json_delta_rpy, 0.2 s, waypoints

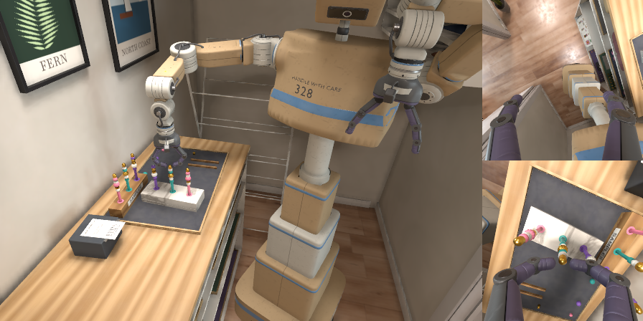R 409 -422 169, 0 0 -100, 71 -71 0, 19, tips 0 -18 130, 0 18 130. L 334 237 485, 0 0 -100, 0 -100 0, 126, tips 0 75 146, 0 -74 147. Base. Camera 1030 307 806, -70 -46 -54, -57 82 4

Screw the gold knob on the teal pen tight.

{"right": {"position": {"x": 0.0, "y": -0.6, "z": 0.2}, "rotation": {"roll": 0.3, "pitch": -0.4, "yaw": 11.5}, "thumb": {"thumb_x": 0.0, "thumb_y": 0.3, "thumb_z": 0.0}, "index": {"index_x": 0.0, "index_y": 0.1, "index_z": -0.1}}, "left": {"position": {"x": 0.0, "y": -0.1, "z": 0.0}, "rotation": {"roll": 0.0, "pitch": 0.1, "yaw": 0.0}}}
